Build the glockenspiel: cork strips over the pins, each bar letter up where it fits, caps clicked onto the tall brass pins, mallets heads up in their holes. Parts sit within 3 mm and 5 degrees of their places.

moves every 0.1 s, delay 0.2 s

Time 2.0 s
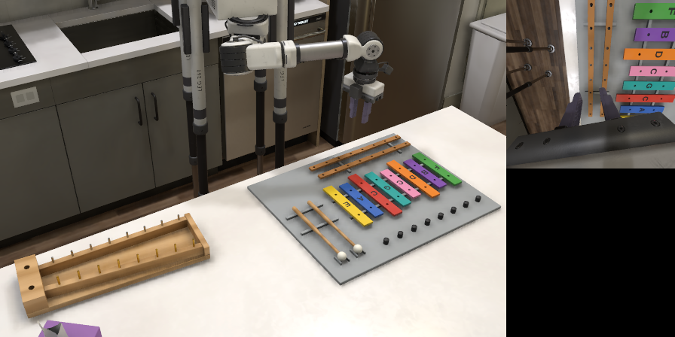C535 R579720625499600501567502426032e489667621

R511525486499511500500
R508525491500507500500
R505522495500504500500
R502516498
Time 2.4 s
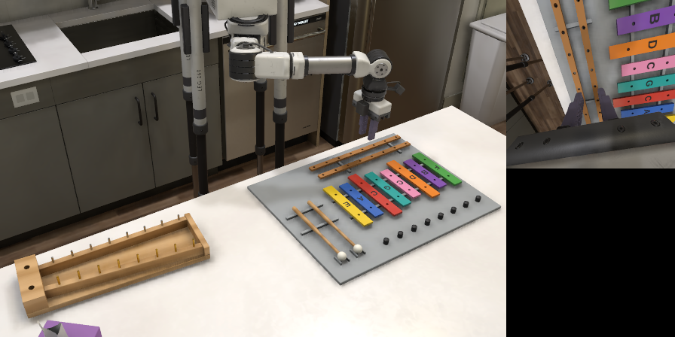C535 R585731619499600501552501415027e495671620

R500511499
R500506500
hold
hold
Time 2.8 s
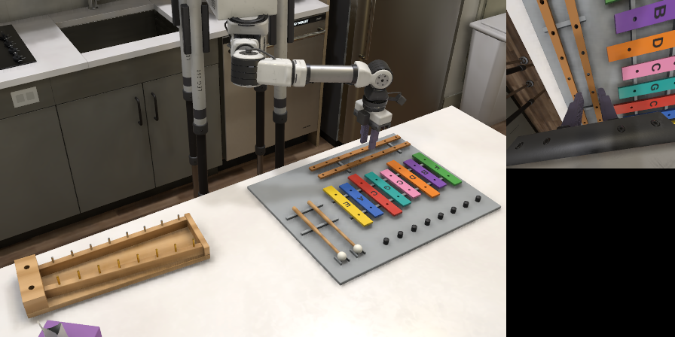C535 R586737618499600501550502414027e496674619

R500501500
R501509500
R501518501499500499500
R501524501
R501525501
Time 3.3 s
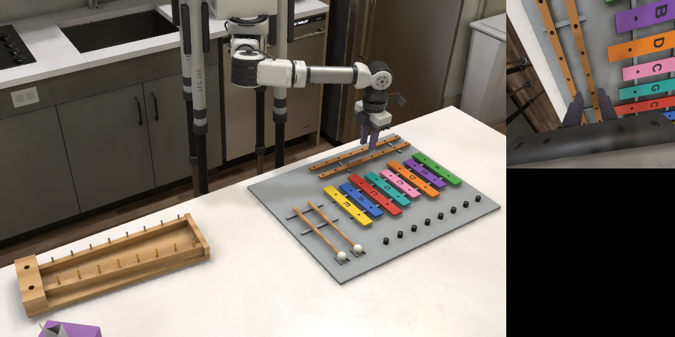C535 R586738618499600501550501414027e496675619

R501521500
R500516500
R500509500
R500506500
